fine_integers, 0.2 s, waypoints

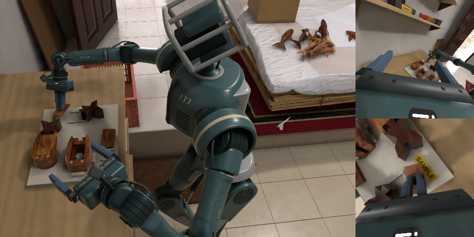R 532 -448 79, 20 43 -88, 82 -56 -9, 11. L 459 262 463, 52 -85 -8, -85 -53 8, 110. Base. Camera 394 857 1102, -22 -71 -67, -96 30 0
53179,-44807,7889,-24808,-12748,-5485,1067,45858,26221,46252,16971,-8664,14942,11000,0,0,0

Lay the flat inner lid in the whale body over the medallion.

51680,-37075,11864,-23843,-14241,-5605,37,45835,26235,46257,16967,-8663,14946,11000,-16,11,0
